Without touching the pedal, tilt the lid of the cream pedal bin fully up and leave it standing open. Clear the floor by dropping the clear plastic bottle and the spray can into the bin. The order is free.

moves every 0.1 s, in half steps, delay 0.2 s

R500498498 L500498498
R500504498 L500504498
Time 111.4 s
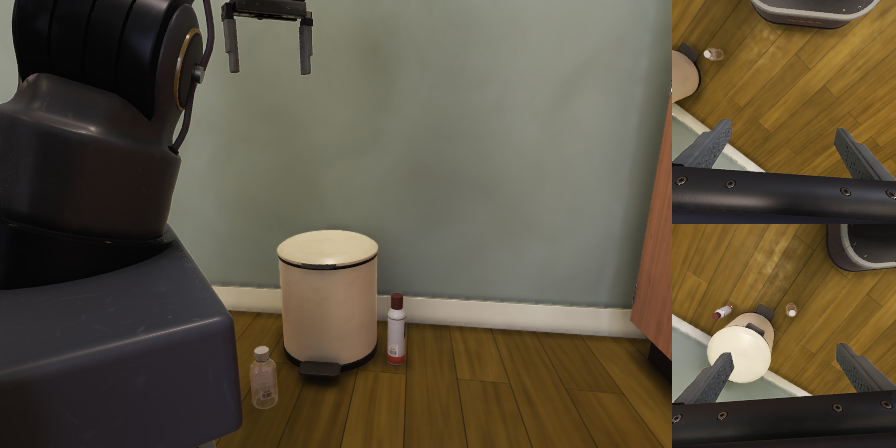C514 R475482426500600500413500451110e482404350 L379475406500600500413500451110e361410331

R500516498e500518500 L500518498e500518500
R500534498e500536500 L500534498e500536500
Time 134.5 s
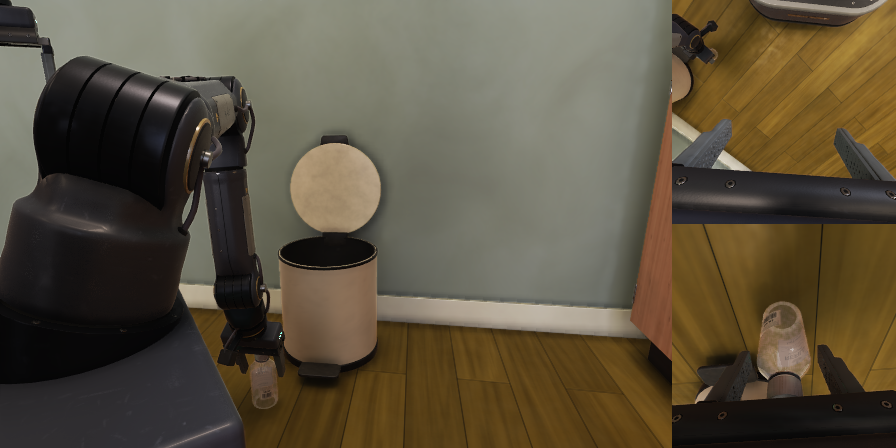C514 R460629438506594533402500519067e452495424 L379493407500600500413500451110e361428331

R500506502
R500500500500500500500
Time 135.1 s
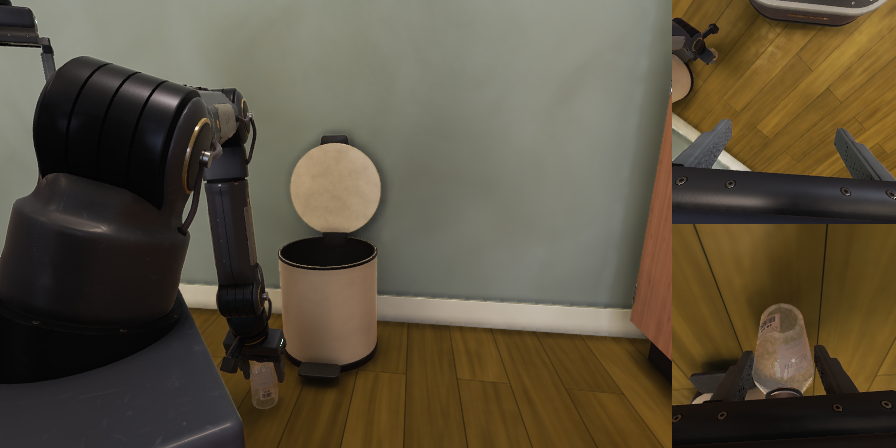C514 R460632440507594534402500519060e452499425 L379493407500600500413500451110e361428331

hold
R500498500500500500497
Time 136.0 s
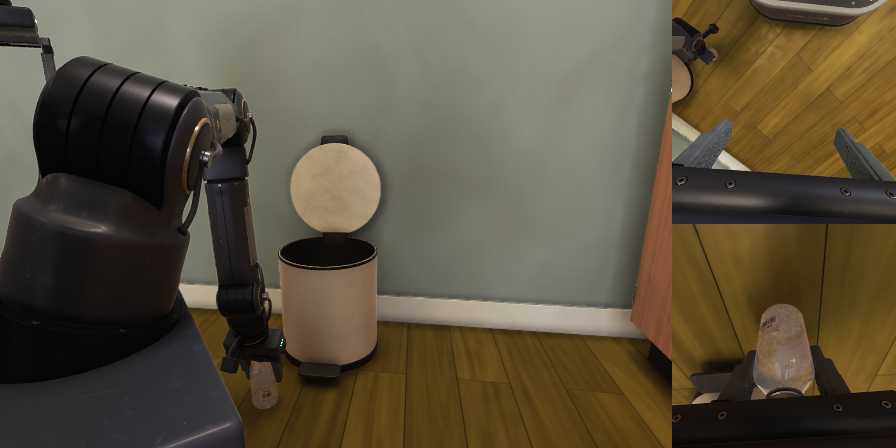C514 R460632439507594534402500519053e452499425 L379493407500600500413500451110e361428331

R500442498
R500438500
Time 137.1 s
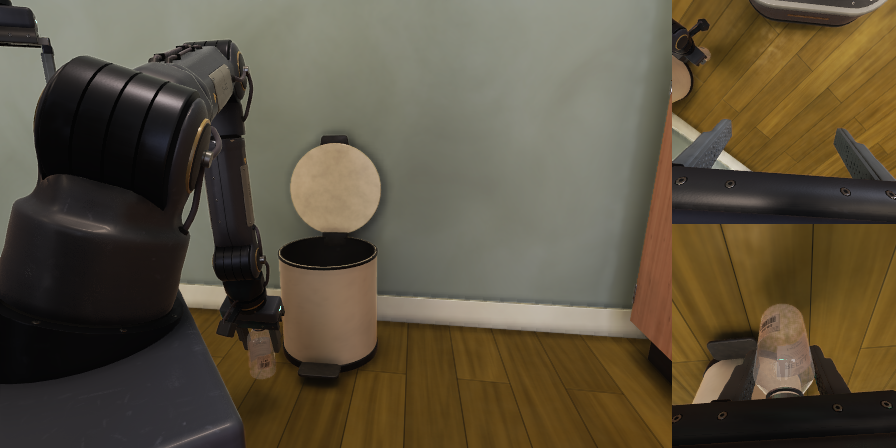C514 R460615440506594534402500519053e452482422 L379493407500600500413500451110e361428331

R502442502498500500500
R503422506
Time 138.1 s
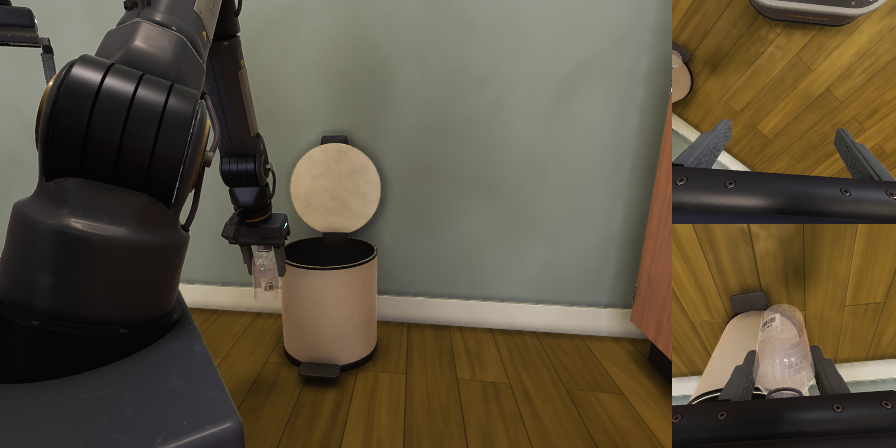C514 R464574448506596529402500520053e455446404 L379493407500600500413500451110e361428331

R539428577496502501500
R544448585496502501500
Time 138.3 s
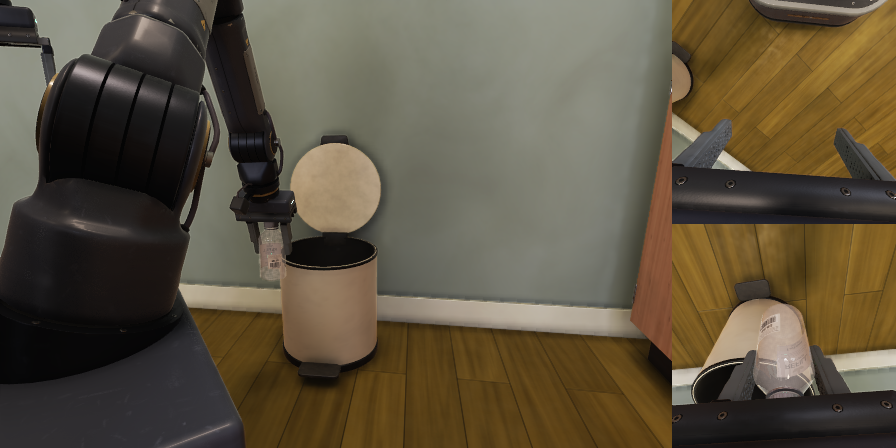C514 R468564454506596527402500521053e457441399 L379493407500600500413500451110e361428331

R549474592496502501500
R549500592496502501500
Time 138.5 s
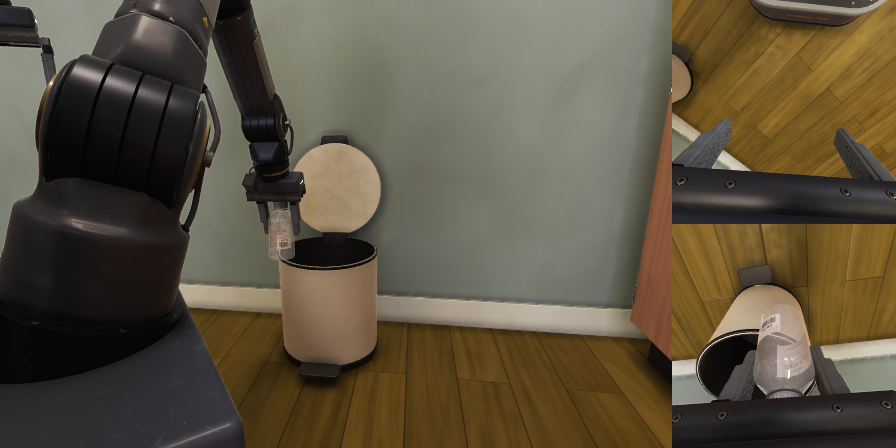C514 R472557462506597525402500522053e459440398 L379493407500600500413500451110e361428331

R547528588496502501500
R542552581496500503500
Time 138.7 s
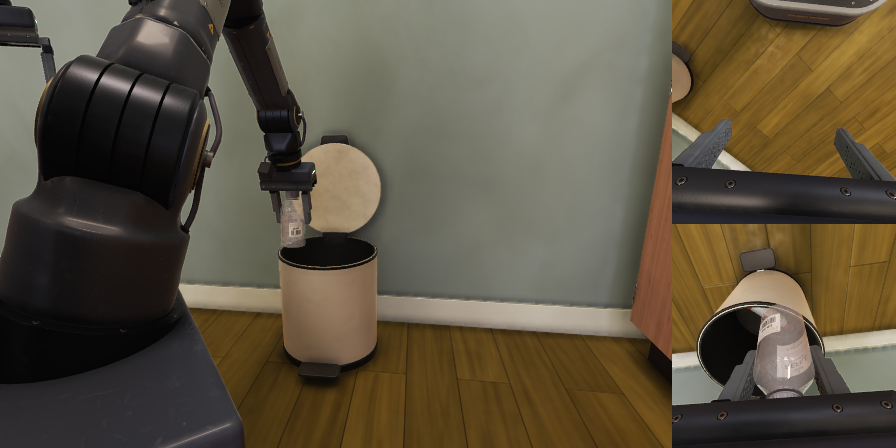C514 R478556472505597523403500522053e461444401 L379493407500600500413500451110e361428331

R536574570496500503500
R530588558498502500500
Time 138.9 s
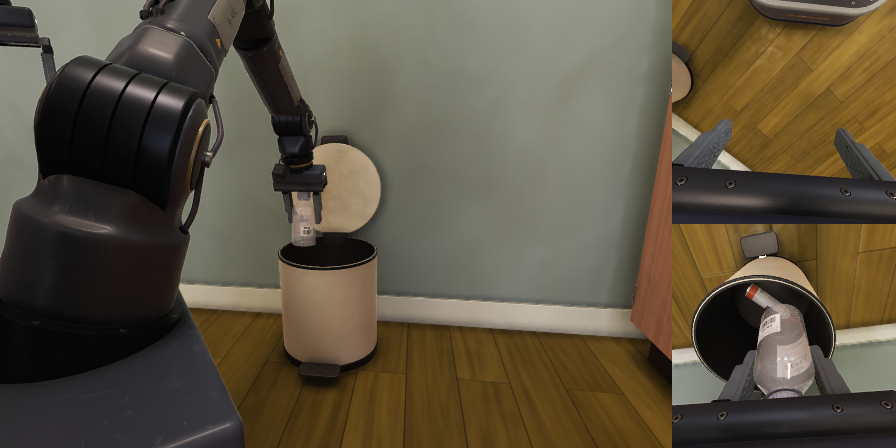C514 R482560481505598521403500523053e463451407 L379493407500600500413500451110e361428331

R520596544498502500500
R515598532498502500500
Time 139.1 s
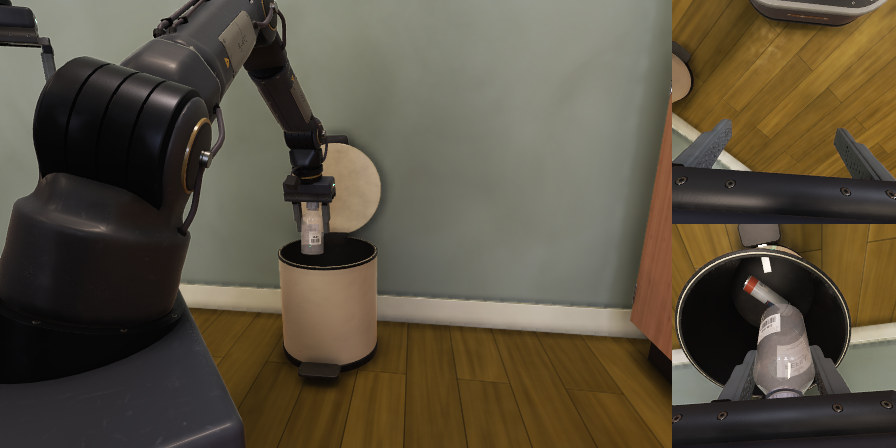C514 R486568488504598519403500523053e466462414 L379493407500600500413500451110e361428331

R509588519
R505574509500500500500
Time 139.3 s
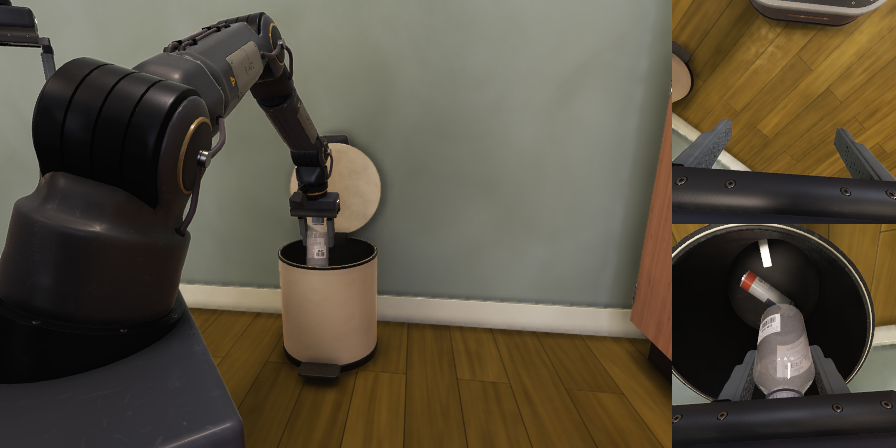C514 R488579492504598518403500524053e468474419 L379493407500600500413500451110e361428331

R503546504
R500526500500500500531
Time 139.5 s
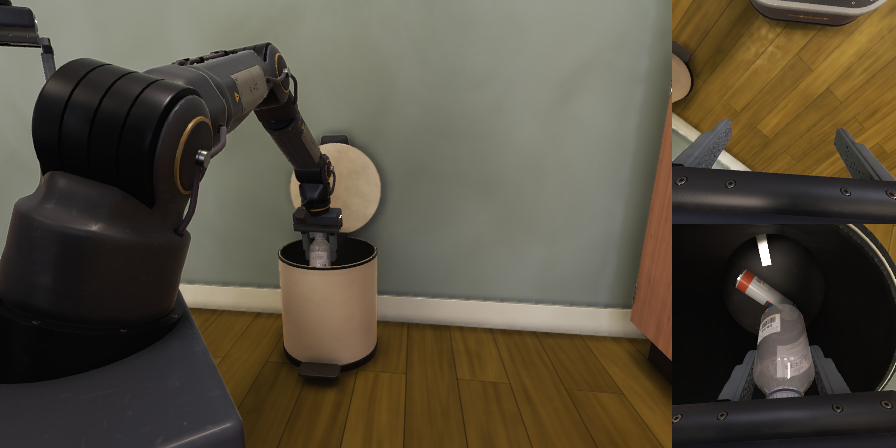C514 R489588494504598517403500524053e469484422 L379493407500600500413500451110e361428331

R498510500
hold
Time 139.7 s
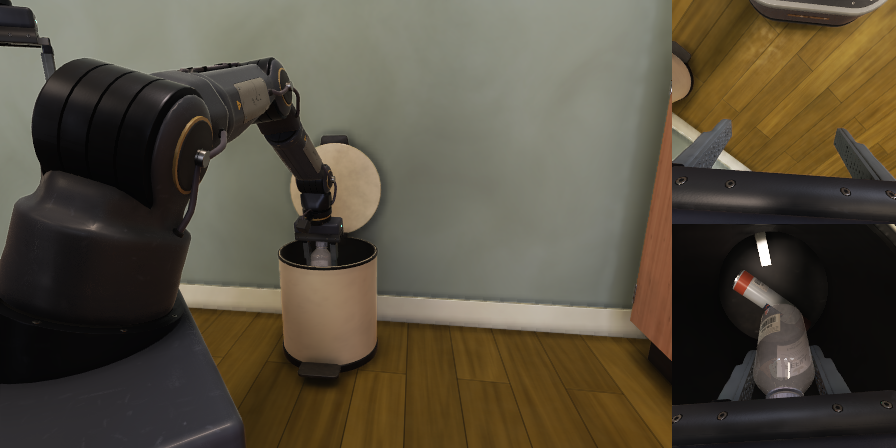C514 R490592494504598517403500524053e470489423 L379493407500600500413500451110e361428331

hold
hold
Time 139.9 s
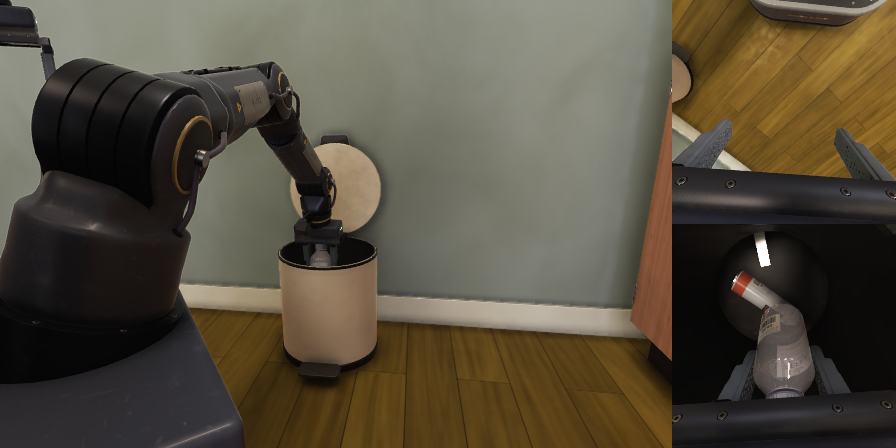C514 R490594494504599517403500524053e470490423 L379493407500600500413500451110e361428331

hold
hold
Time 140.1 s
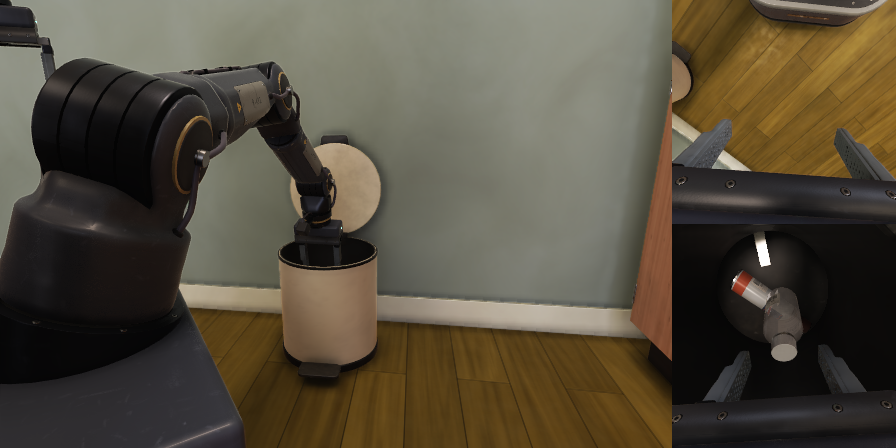C514 R490593494504598517403500524079e470490423 L379493407500600500413500451110e361428331

hold
hold
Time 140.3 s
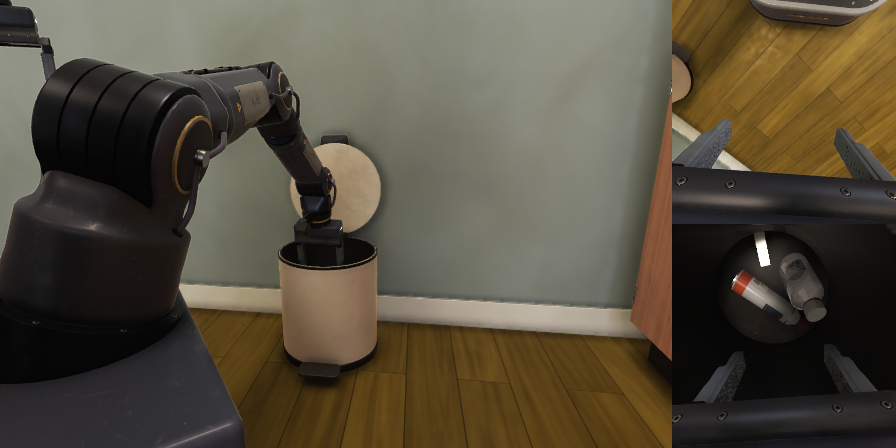C514 R490593494504598517403500524084e470490423 L379493407500600500413500451110e361428331

hold
hold
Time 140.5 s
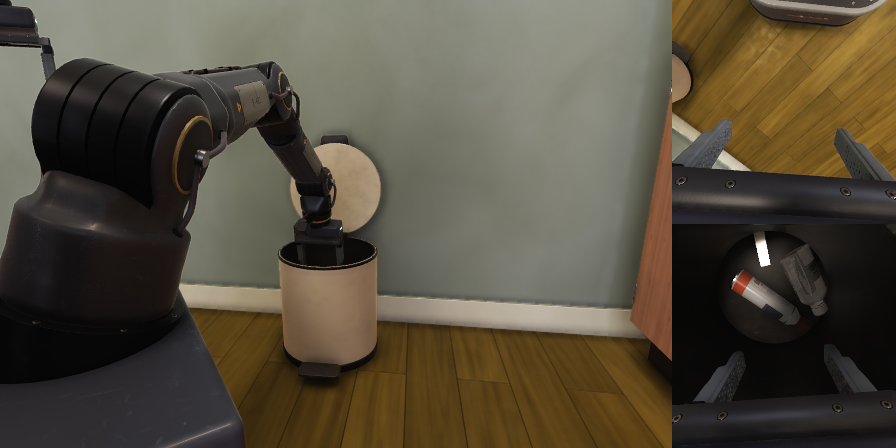C514 R490593494504598517403500524084e469490423 L379493407500600500413500451110e361428331

hold
hold
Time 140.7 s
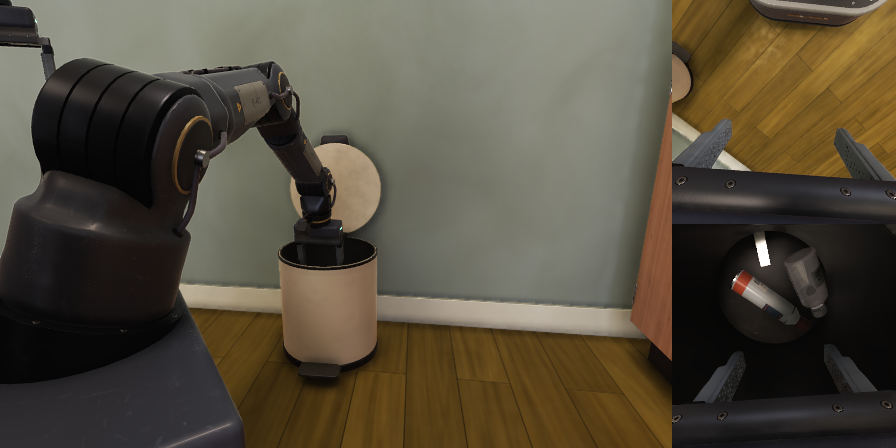C514 R490593494504598517403500524084e469490423 L379493407500600500413500451110e361428331

R500494500
R500482498
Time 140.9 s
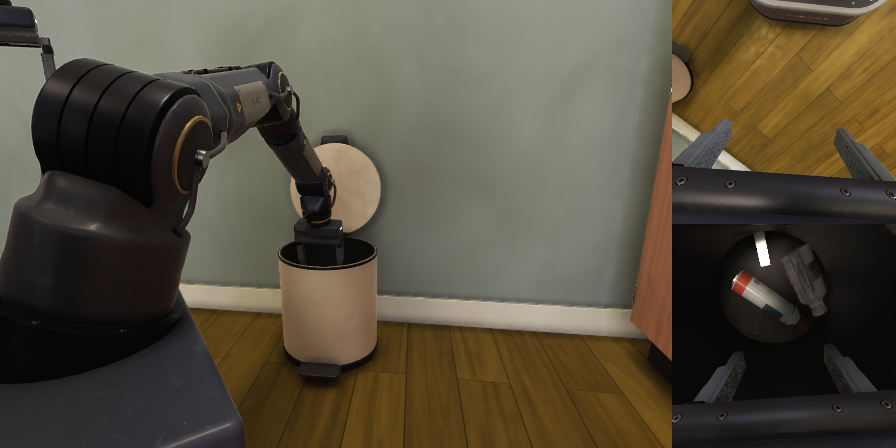C514 R490593494504598517403500524084e469490423 L379493407500600500413500451110e361428331

R499466496
R499446492500498500500
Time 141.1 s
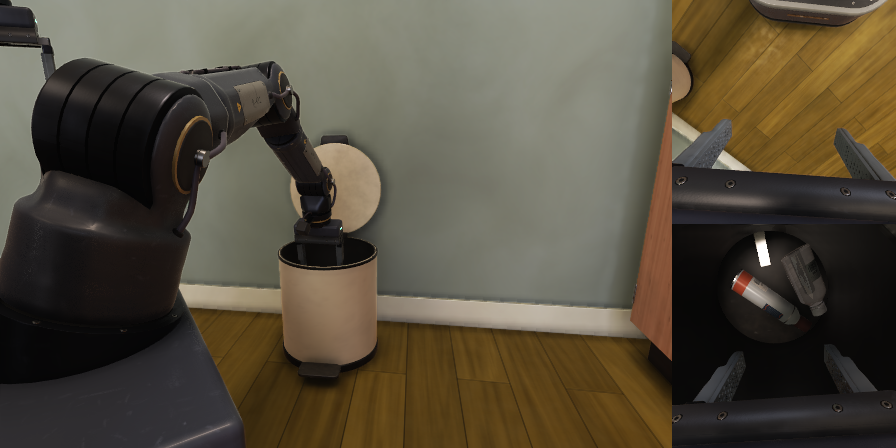C514 R490593494504598517403500524084e469490423 L379493407500600500413500451110e361428331

R496428486500496500500
R483416480500492500500
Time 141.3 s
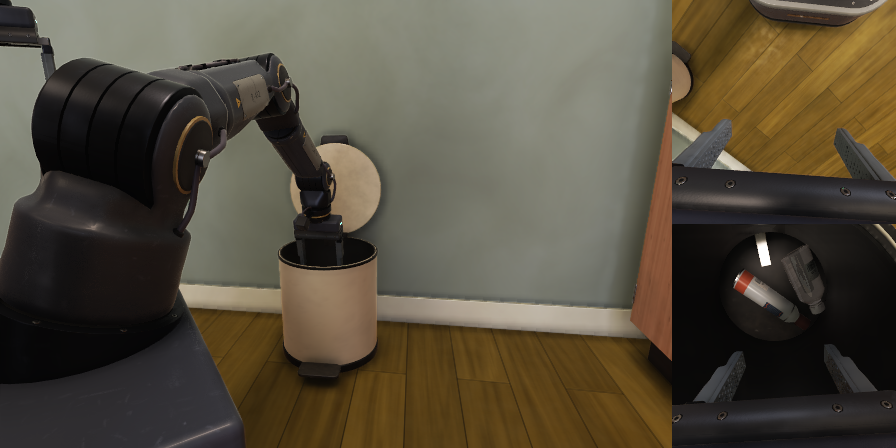C514 R489589494504598517403500524084e469487422 L379493407500600500413500451110e361428331

R466414476500488500500
R448420477500486500500
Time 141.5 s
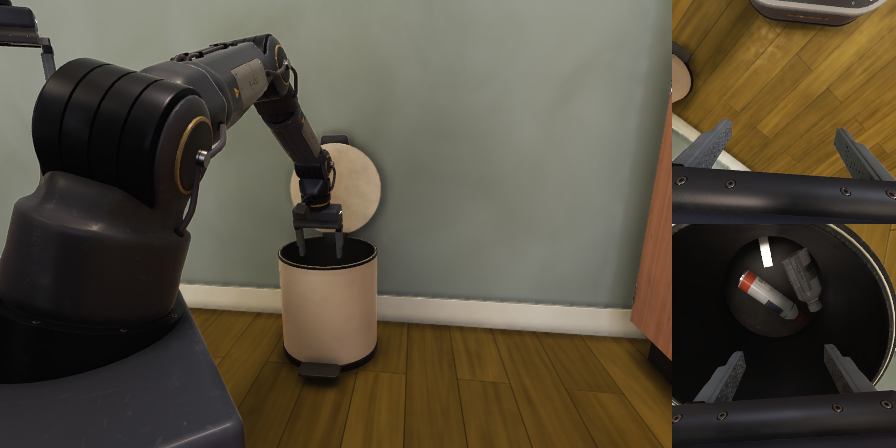C514 R489581492504598517403500522084e469481421 L379493407500600500413500451110e361428331

R434426477500484500500
R425438480500486500500
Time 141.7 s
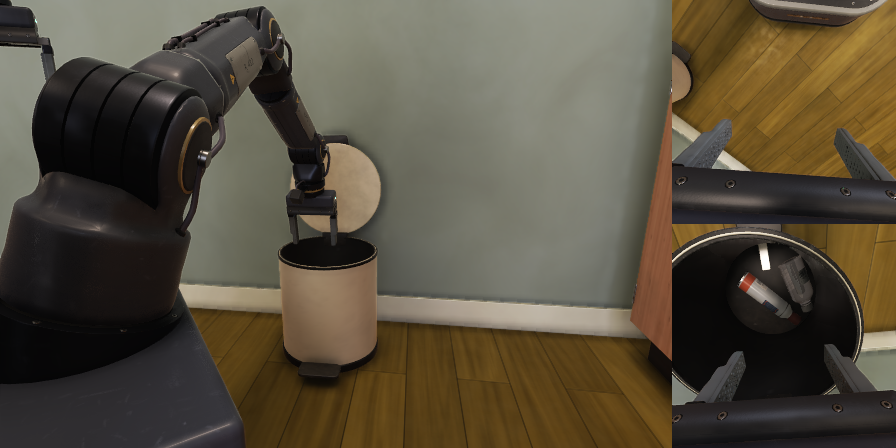C514 R485572490503598517402500518084e468472418 L379493407500600500413500451110e361428331

R423444483500486500500
R429454486498488500500
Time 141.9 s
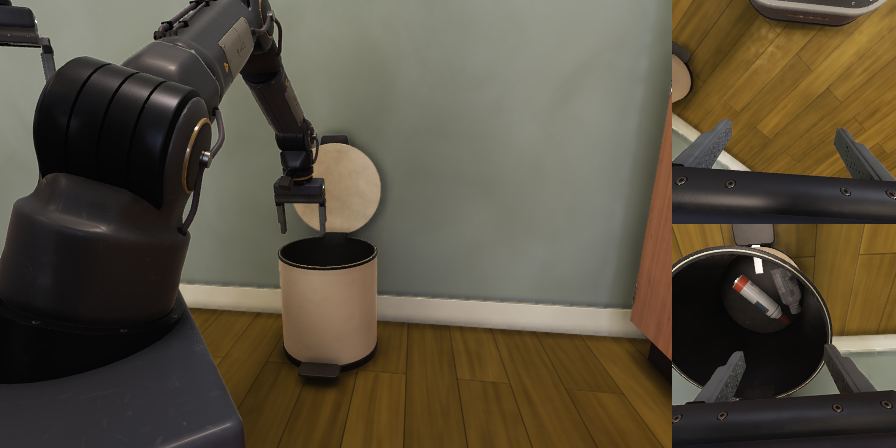C514 R477565488502598518401500512084e465464415 L379493407500600500413500451110e361428331

R442462488500492500500
R458474490500496500500
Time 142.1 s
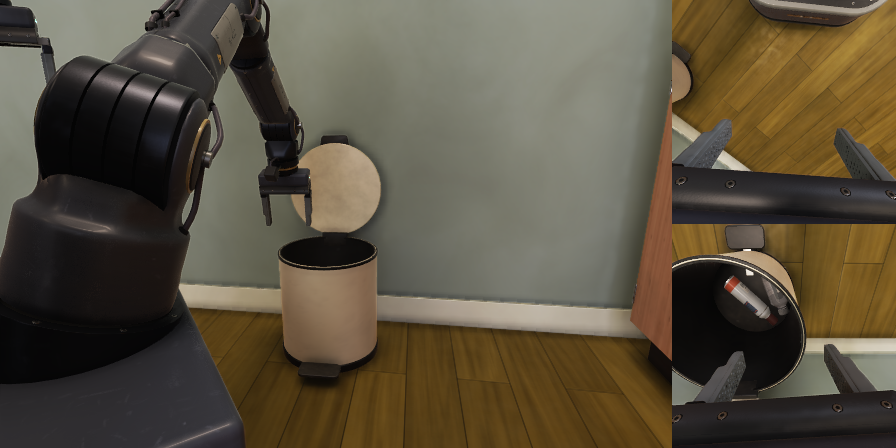C514 R469560486501598518400500507084e461459412 L379493407500600500413500451110e361428331

R471482494500496500500
R487492496
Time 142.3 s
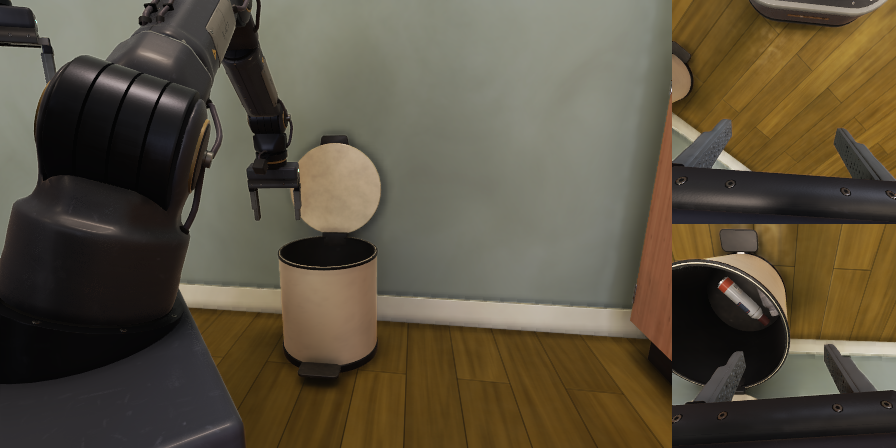C514 R464557485501598518400500505084e458455411 L379493407500600500413500451110e361428331

hold
hold
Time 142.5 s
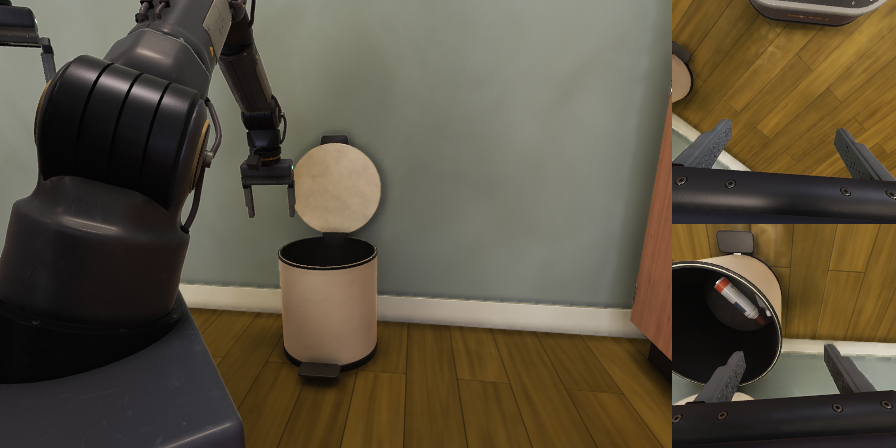C514 R461555485501598518400500503084e457454410 L379493407500600500413500451110e361428331

hold
hold
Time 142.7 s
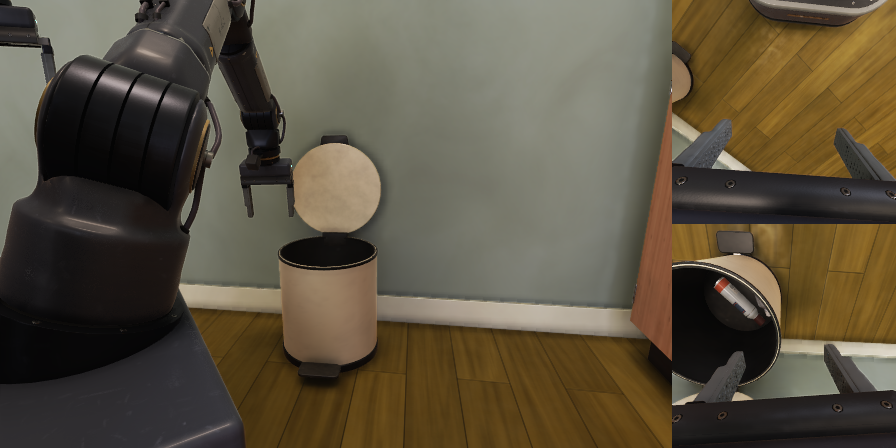C514 R461555485501598517400500503084e457454409 L379493407500600500413500451110e361428331

hold
hold
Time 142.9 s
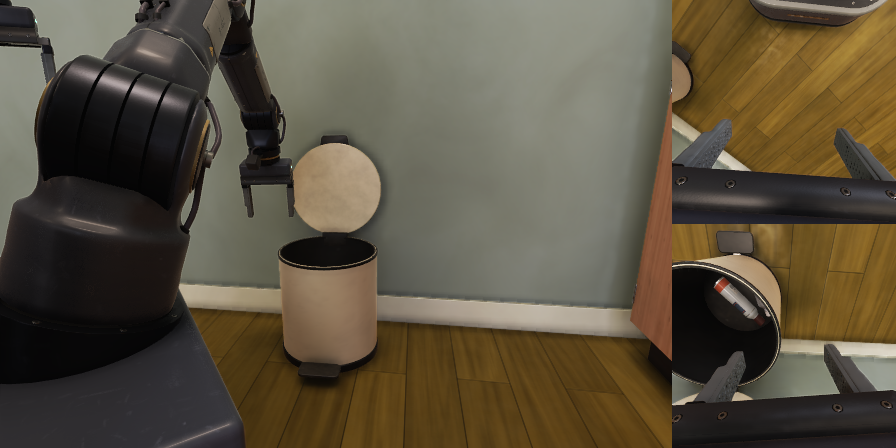C514 R461555485500598517400500503084e457454409 L379493407500600500413500451110e361428331

hold
hold
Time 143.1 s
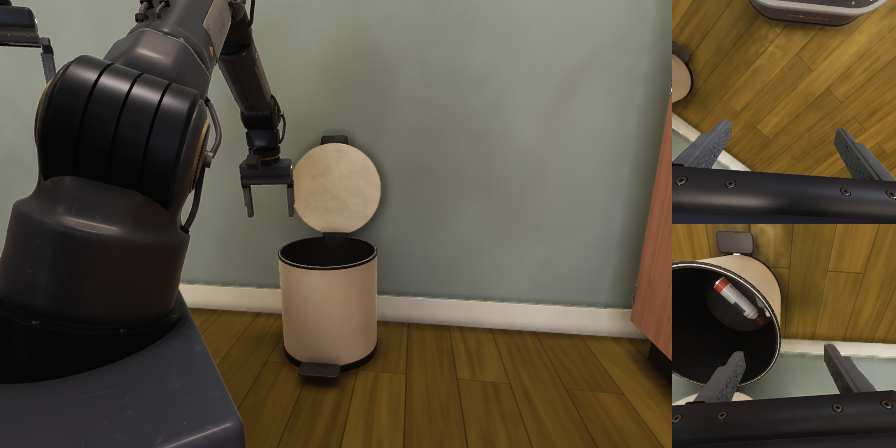C514 R461555485500598517400500503084e457454409 L379493407500600500413500451110e361428331

hold
hold
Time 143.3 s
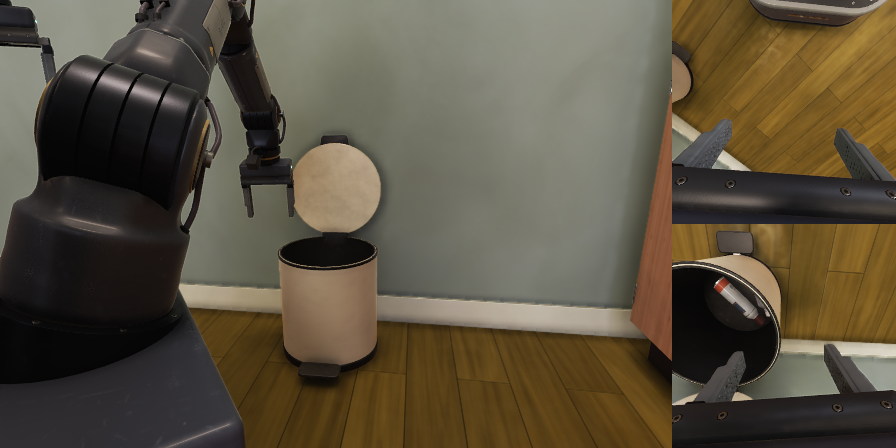C514 R461555485500598517400500503084e457454409 L379493407500600500413500451110e361428331

done
